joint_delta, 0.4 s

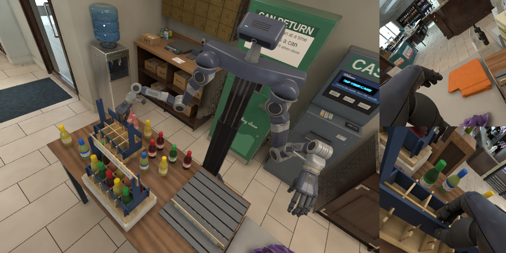R joints 92 28 -30 78 44 -76 -53, 333 -596 147, 4 -3 -100, 99 -17 4, 1, tips 15 40 125, 24 55 125, 6 56 126, -10 43 56, -22 42 51. L joints 80 32 -37 117 46 -91 -14, 424 409 347, 24 1 -97, -97 -4 -24, 96, tips 15 12 123, 21 -106 124, 4 -106 125, -13 -107 122, -28 -104 102. Torso joints 786. Base. Camera 983 122 1013, -69 -27 -67, -48 86 15

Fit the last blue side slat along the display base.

R496487504465499532480499t502522491i497490496m499489494r500499500l501499500 B500500500
